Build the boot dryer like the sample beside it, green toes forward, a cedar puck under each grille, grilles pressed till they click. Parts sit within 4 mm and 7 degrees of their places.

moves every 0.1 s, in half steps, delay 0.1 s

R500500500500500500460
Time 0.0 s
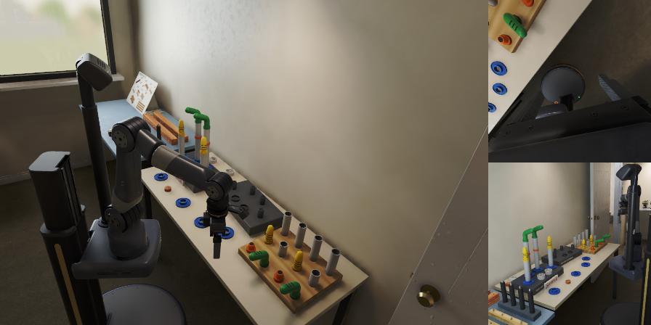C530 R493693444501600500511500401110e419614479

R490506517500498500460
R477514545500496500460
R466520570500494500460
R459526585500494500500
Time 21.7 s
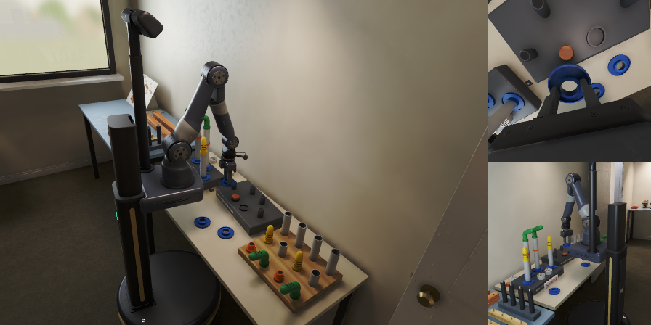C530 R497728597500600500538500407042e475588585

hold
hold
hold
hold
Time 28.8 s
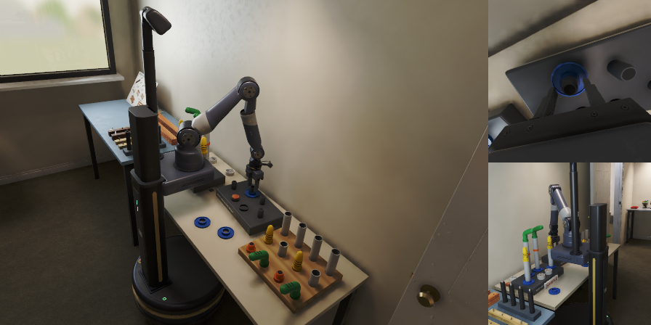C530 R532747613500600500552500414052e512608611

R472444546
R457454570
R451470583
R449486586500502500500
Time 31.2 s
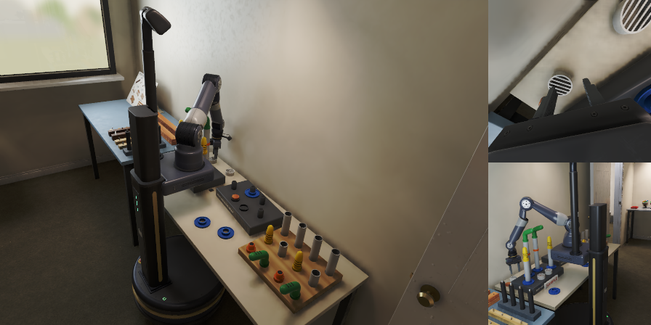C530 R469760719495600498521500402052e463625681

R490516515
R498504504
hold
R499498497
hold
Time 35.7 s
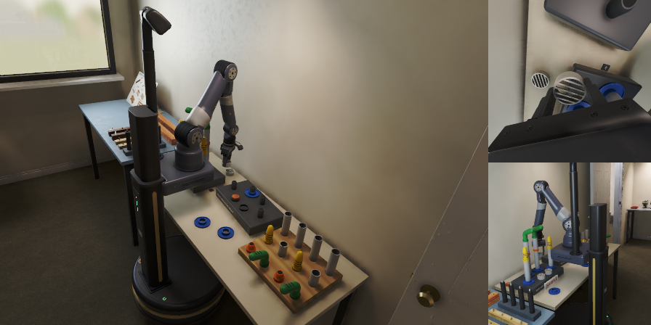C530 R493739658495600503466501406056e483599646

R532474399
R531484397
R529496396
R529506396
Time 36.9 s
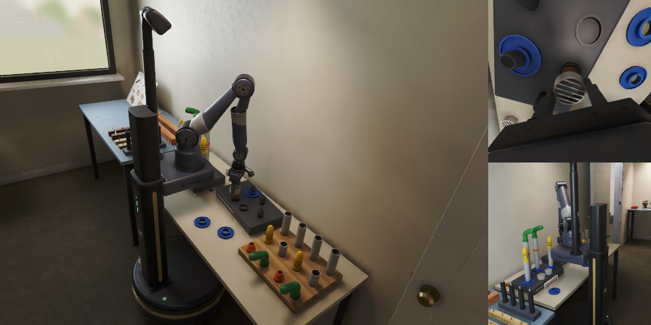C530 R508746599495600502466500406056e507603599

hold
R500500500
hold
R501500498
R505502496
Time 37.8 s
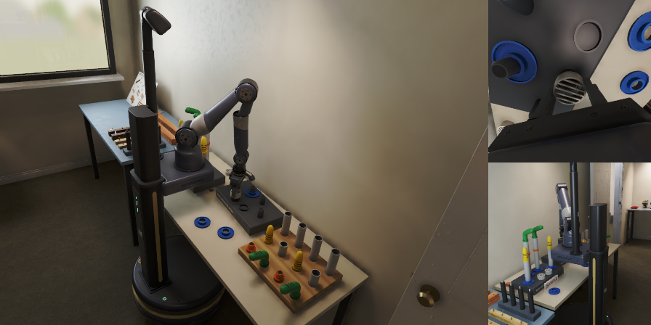C530 R509751597495600502466500406056e511607596

R500520500
R498516499
R498516499
R500518500
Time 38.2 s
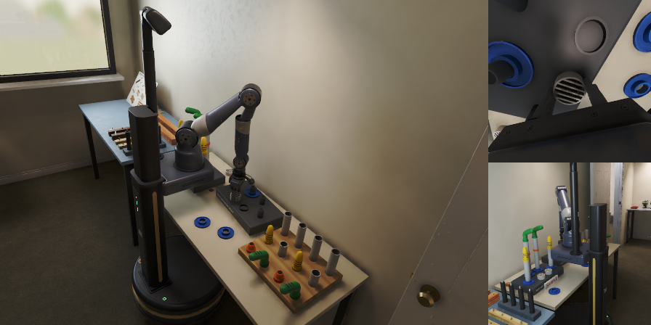C530 R509755597495600502466500406056e516612596

R498520499499502502500
R498522499
R498524499
R498524499
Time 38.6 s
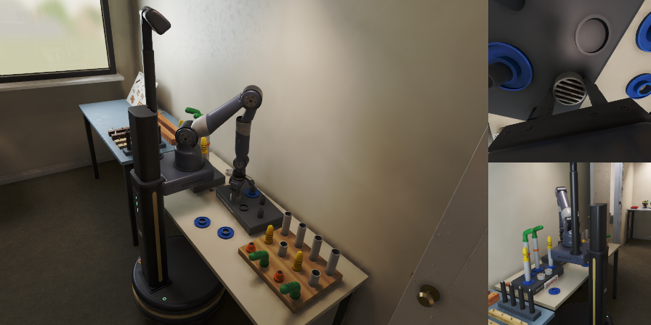C530 R509757597495600502464500407056e517614596

R498516499
R498504499
R496500498
hold
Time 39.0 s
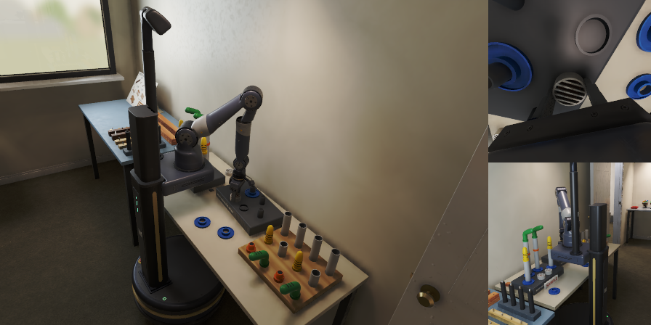C530 R509757597495600502465500406056e517614596

hold
R498498499
hold
hold
R500500500500500500500
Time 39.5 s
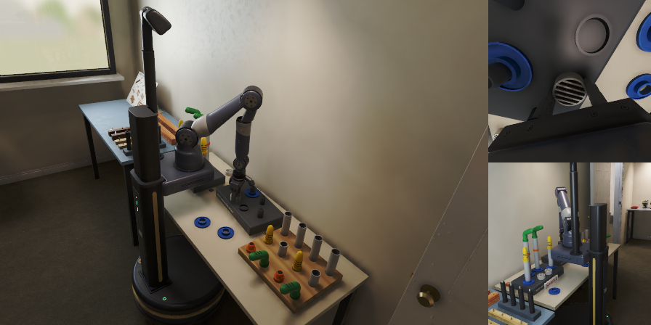C530 R509757597495600502465500406056e517614596

hold
hold
hold
R498500499500500500520
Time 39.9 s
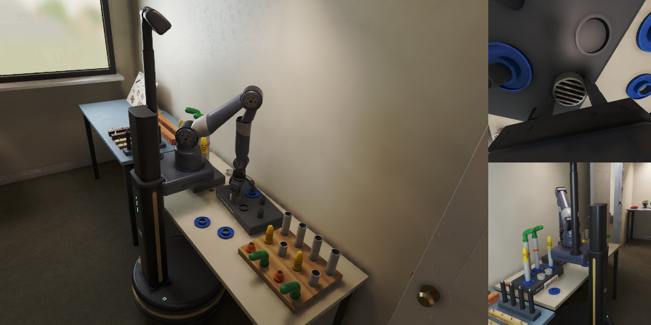C530 R509757597495600502465500406056e517614596

hold
hold
hold
R500498500
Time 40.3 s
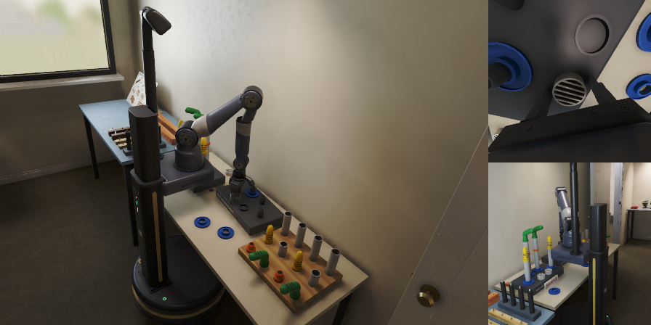C530 R509757597495600502465500406076e517614596

R499474502
R495446504
R487434525501502503500
R477438553504504506500
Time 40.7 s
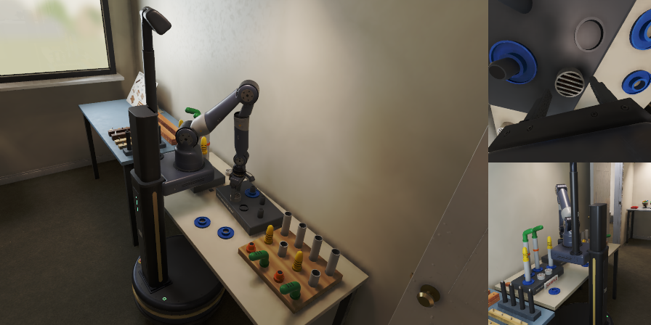C530 R508749598494600502464500407076e512608597

R469450578504504509500
R462464591504506509500
R460476599504506506500
R458484600505506507500
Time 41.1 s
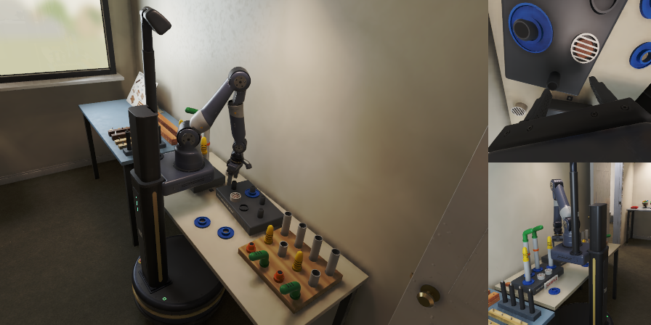C530 R502739616489599505461500408076e501598610

R460488601505506507500
R461490602504506509500
R463494602505506507500
R465496603505508507500
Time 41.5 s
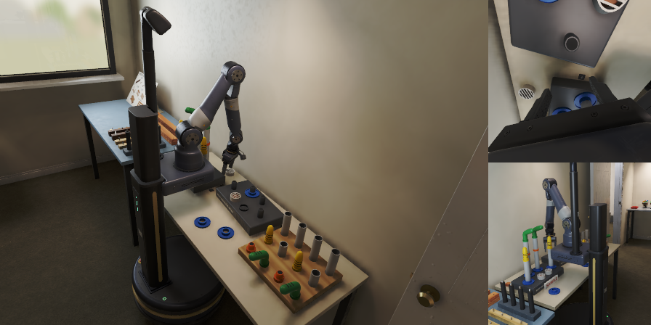C530 R493737639484598508457500410076e493596627

R464500605505508507500
R466504606507506508500
R467508607507506508500
R470510606505506507500
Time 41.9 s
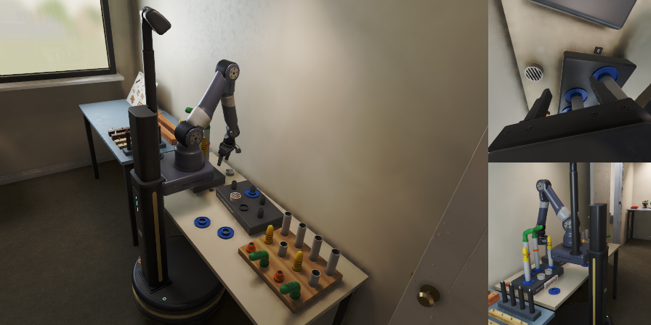C530 R485737662479597513453501412076e486597641

R468512605504506509500
R467514604506506510500
R465516603507506508500
R463518602505508507500
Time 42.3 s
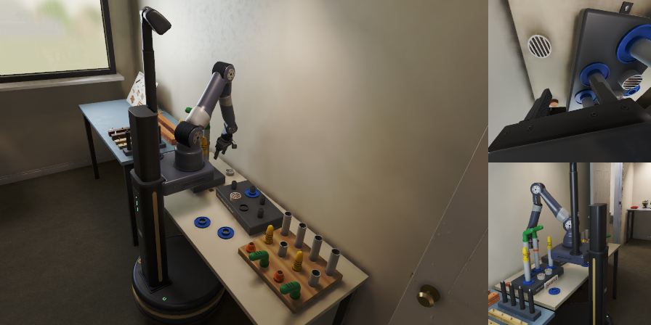C530 R478739685473595517449501414076e480602654

R457520601505508507500
R454520598505506507500
R451522596505506507500
R447524594505506507500
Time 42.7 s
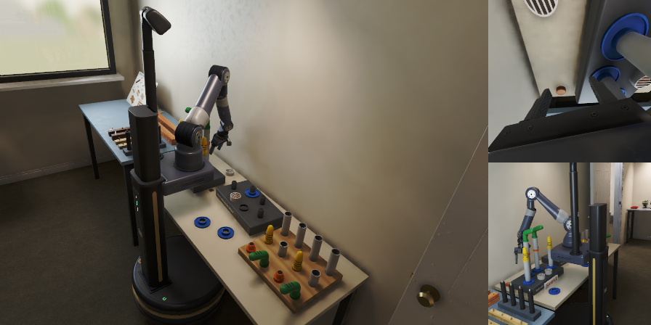C530 R468744707469593521445500417076e474610665

R447530590507506508500
R449540586507508508500
R456554572505508507500
R467564555504506505500
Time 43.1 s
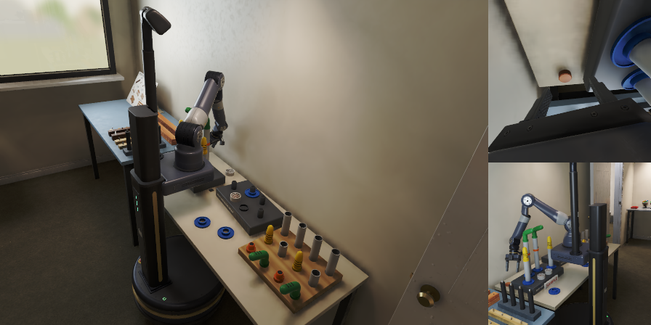C530 R456751727465590525441500419076e467620676

R481562533504504505500
R491554513
R498534504504502502500
hold
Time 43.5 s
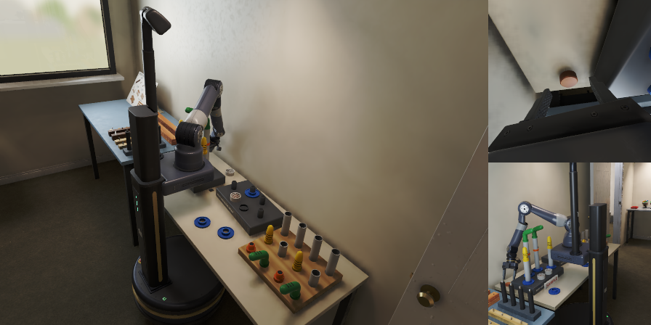C530 R452764733463589528439499421076e465633684

hold
hold
R497496501500500500483
R492496503
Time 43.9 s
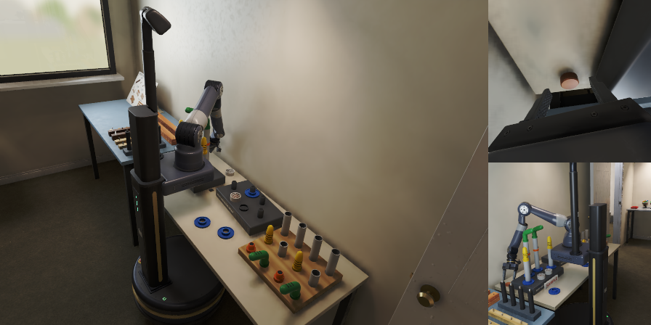C530 R452764734463588529439500421074e466635685

R488510505
R487524507
R487526507
R490518506
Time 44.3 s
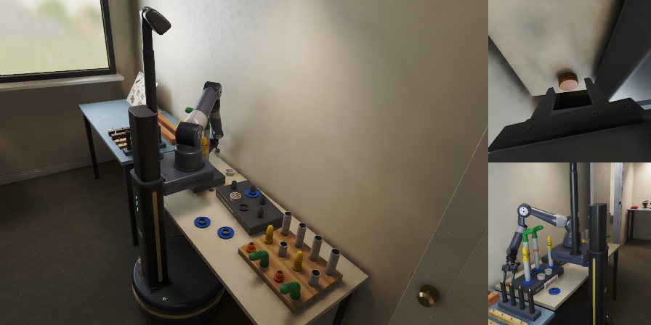C530 R450767736463588529439500421059e464637686

R495510502
hold
hold
hold
R501498498500500500470
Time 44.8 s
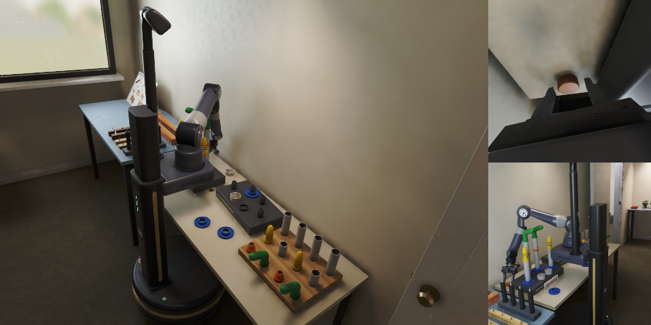C530 R449770736463588529439500421059e463640687

hold
hold
hold
hold
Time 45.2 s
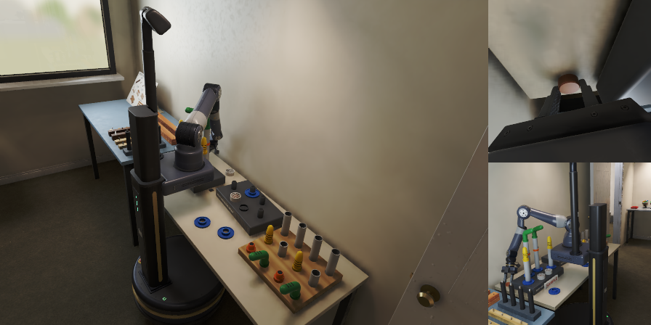C530 R449770736463588529439500421039e463640687

hold
R505484491
R515458480
R530440464
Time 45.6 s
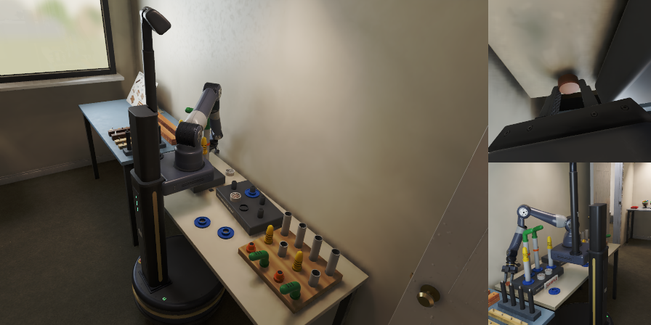C530 R450767735463588529439500421038e464639687

R545438442
R557442428
R560448423
R562452419
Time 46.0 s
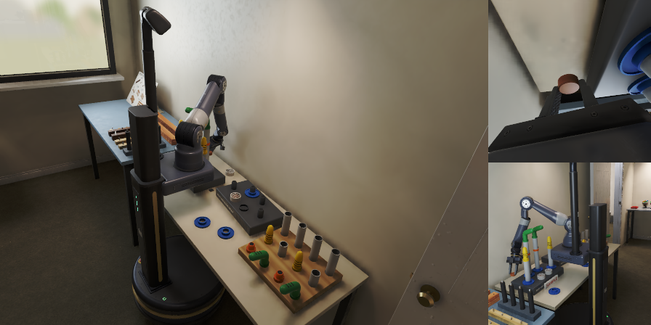C530 R460754722463588529439500421038e470625679

R560456418
R560458414
R556462412
R553466410
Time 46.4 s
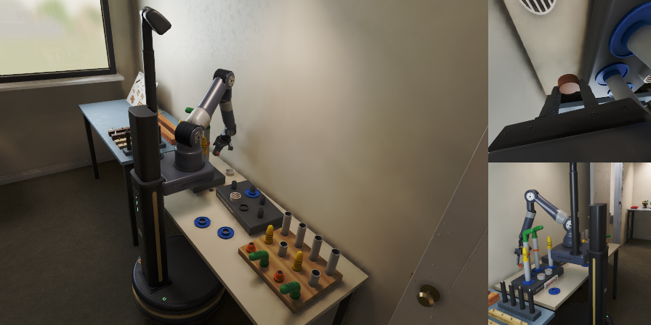C530 R474745704463588529439500421038e481614666

R548472406
R546476402499496502500
R543480399499492502500
R540484397500482500500
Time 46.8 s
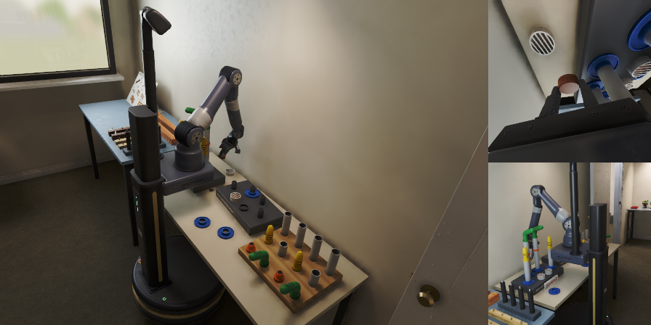C530 R484739683462588529440500420038e490607652

R536488395498470499500
R533490391498464499500
R533492391500462500500
R534492389500462500500
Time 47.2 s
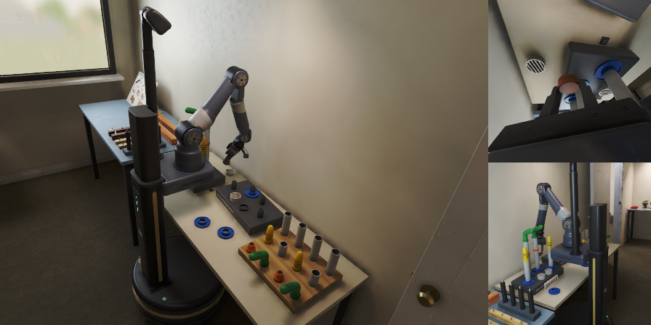C530 R492736660457588520459501409038e497604638

R534494389499462502500
R534496389497462501500
R536500390498462499500
R538504391500460500500
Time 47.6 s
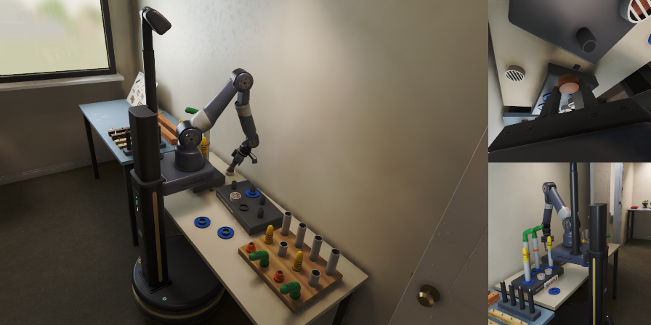C530 R499735635453588507485500401038e504603625

R538506391500460500500
R538510391498462499500
R540514392498462499500
R540520392498462499500
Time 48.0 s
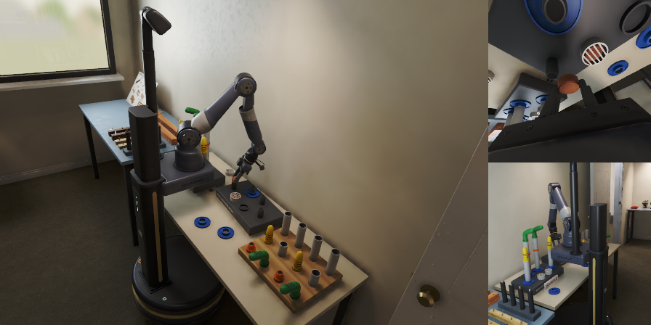C530 R507737611453588494513501401038e508605613

R541524390498460499500
R539526398498462499500
R538526405500464500500
R531528422500470500500
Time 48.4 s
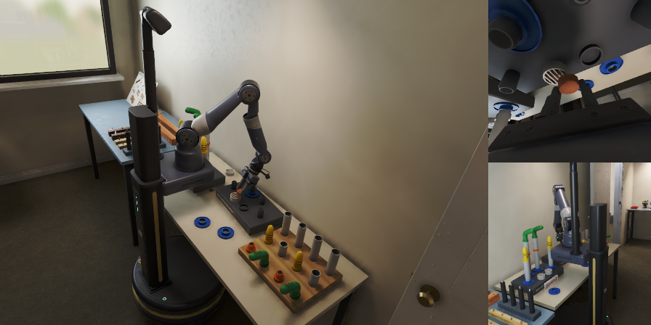C530 R515742588456588481540501408038e514609602

R522532444499480497500
R515526467499488497500
R507512486
hold
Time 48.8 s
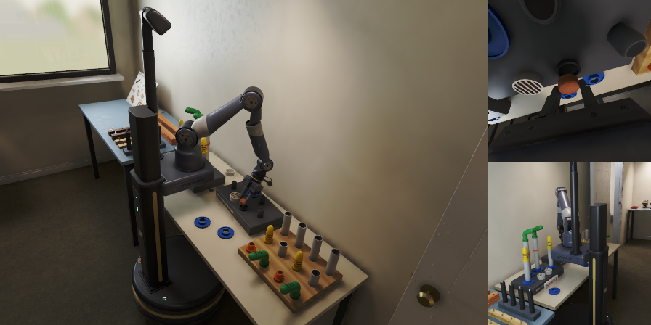C530 R518747578459588476551501414038e518615595

hold
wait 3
R498500504
hold
hold
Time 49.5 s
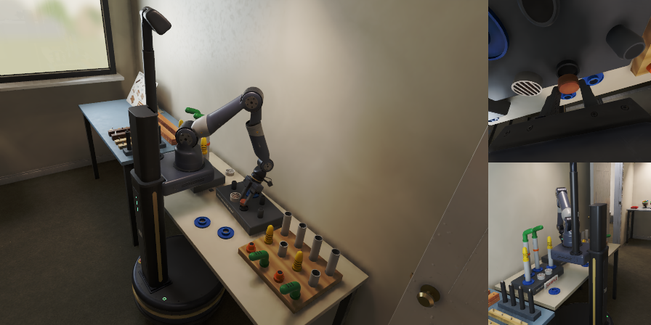C530 R519748578460588476552500414038e518615595

hold
R502502496
R505506496
R504514497
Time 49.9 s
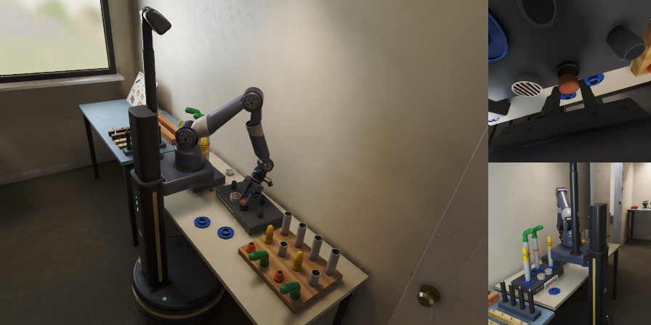C530 R519748577460588476552500415038e518616595

R501522498
R498524499
R498520499
R500514500
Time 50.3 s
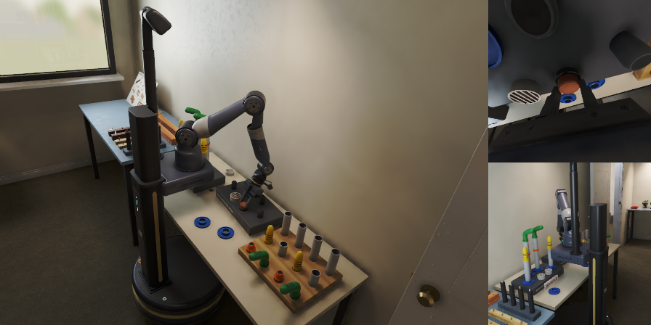C530 R519753577459588476552500414038e521619594

R500510500
hold
hold
R500500500500500500500
hold
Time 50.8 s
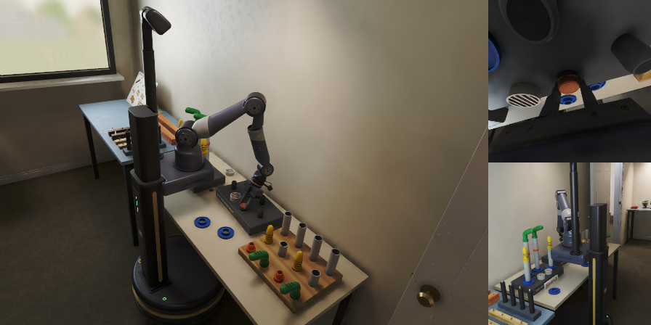C530 R520754577460588475552500414038e522621594

hold
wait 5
R500500500500500500521
hold
hold
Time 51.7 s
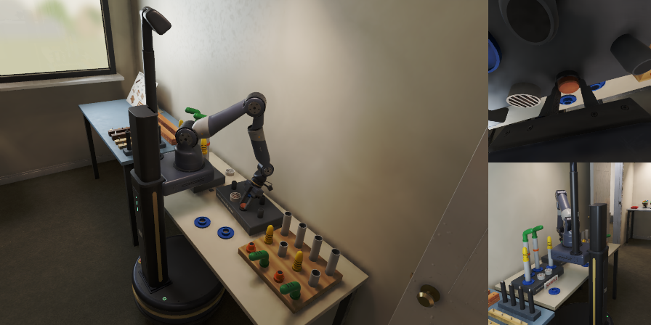C530 R520754577459588475552500414043e522621594

R498500499
hold
hold
R497494496501500498500
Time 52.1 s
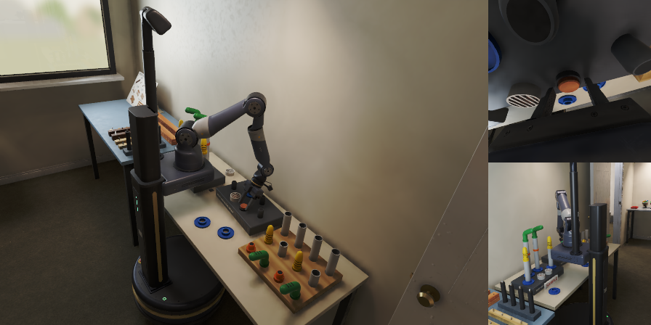C530 R520754577459588475552500414059e522621594

R491480486505498494500
R481474472511496488500
R465492446515494479500
R453514424518494473500
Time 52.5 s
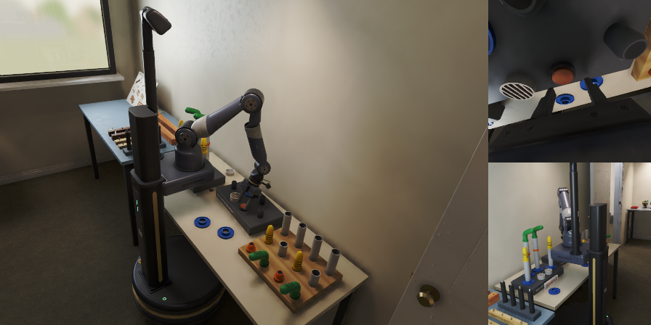C530 R517751573466592479554500416059e518616591

R448526417521494473500
R451530421519494472500
R460530434515494474500
R467530447515494479500
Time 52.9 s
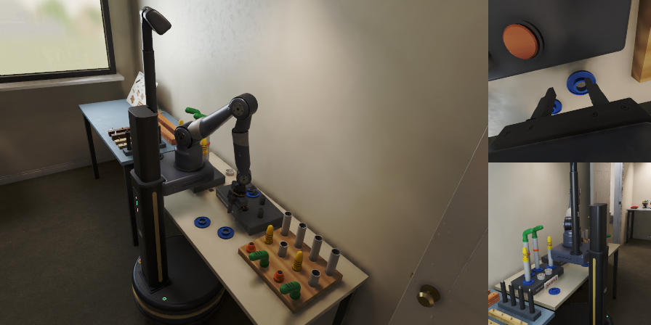C530 R506757555487599492558501418059e508614567

R473530457513496484500
R480532465507496486500
R489526478505496491500
R494514490
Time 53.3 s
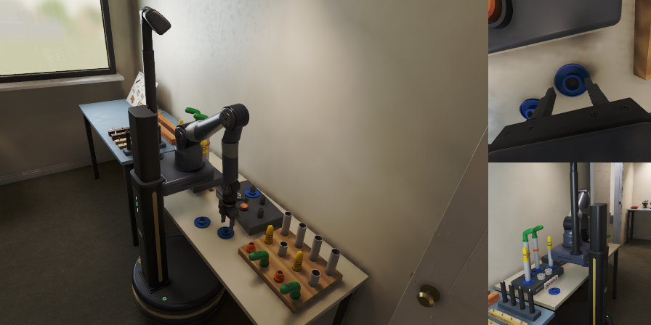C530 R500764546499600500560500420059e500620549

hold
hold
R501498503
hold
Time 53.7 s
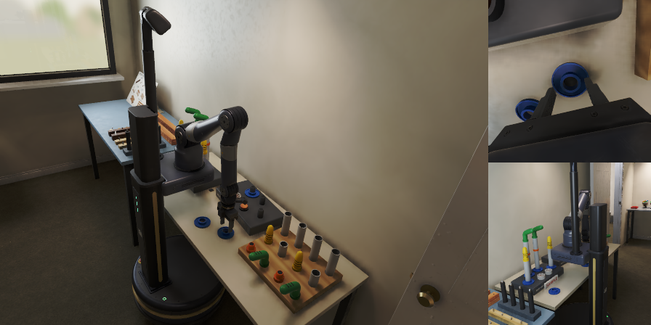C530 R500765545500600500561500420059e499622546

hold
hold
R501498503
hold
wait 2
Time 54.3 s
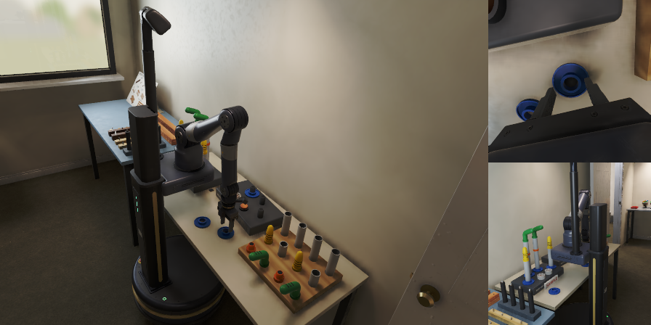C530 R500764546500600500561500420059e499622547

R499516497
R497532496
R496532498
R498524499
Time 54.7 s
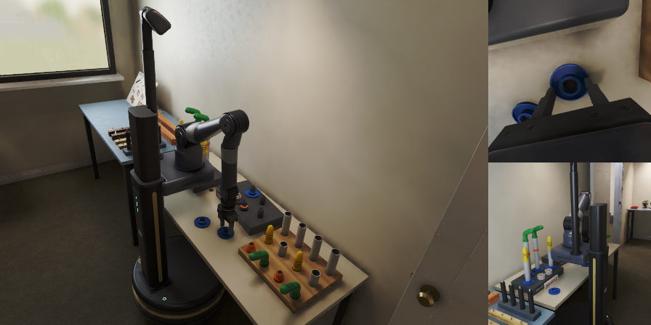C530 R500769545500600500561500420059e500625545

R500512500
hold
hold
R499498502500500500476
hold
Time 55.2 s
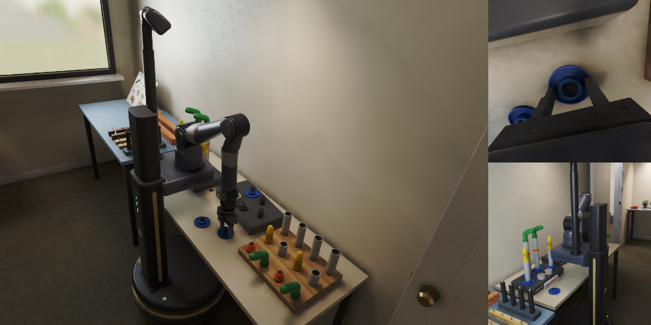C530 R500771545500600500561500420059e501628544

hold
hold
hold
hold
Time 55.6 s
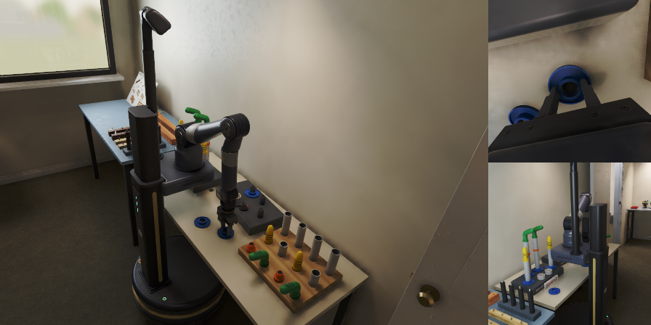C530 R500771545500600500561500420042e501628544

R500494500
R500470500498502499490
R502442505
R504422518500502500500
R510414532
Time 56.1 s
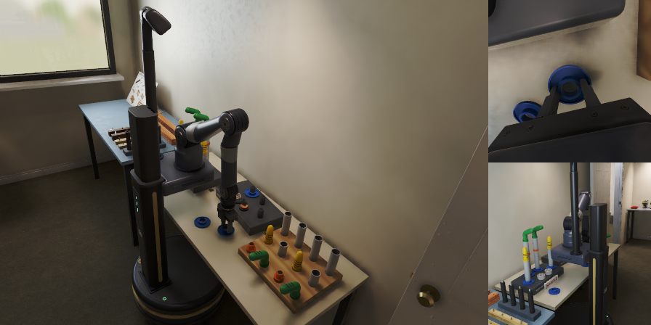C530 R500765545501600500560499420042e499622547

R516424551500504500500
R522440570
R529456583502504501500
R534472587502504501500
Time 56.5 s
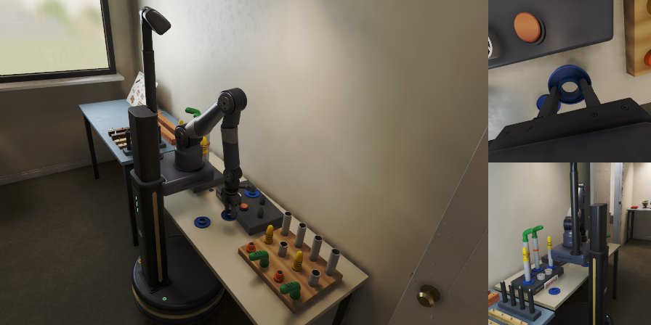C530 R504748556501600499558499418042e497606562

R544478585500504500500
R555480580
R565482570500504500500
R576480562
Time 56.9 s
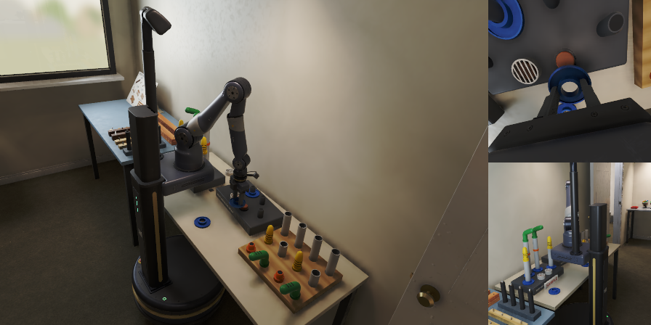C530 R514743574500600499556499417042e501601580

R584482550503504499500
R589484541503504499500
R584488534
R575494529500502500500
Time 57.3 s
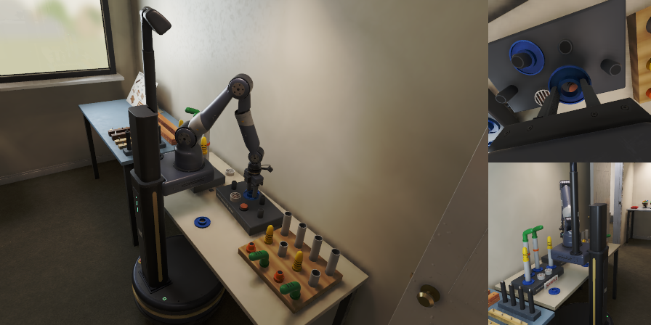C530 R532739586500600500553500415042e504601591

R556508522
R537518515500502500500
R517512506
hold
